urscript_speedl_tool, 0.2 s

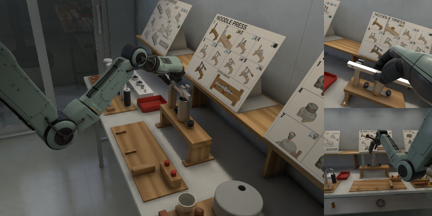R 49 453 1054, 15 87 46, 90 -32 31, 6, tips 19 42 149, 31 67 150, 8 68 150, -13 52 67. Camera 746, 1 49 87, 100 -2 0

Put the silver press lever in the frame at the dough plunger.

speedl(in_tool([-0.002, 0.158, -0.006, -0.28, -0.03, 0.04]), a=5)
rq_move(255)
set_thumb([0.000, 0.000, 0.000])
set_index([0.000, 0.000, 0.000])
set_middle([0.000, 0.000, 0.000])
set_ring([0.000, 0.000, 0.000])
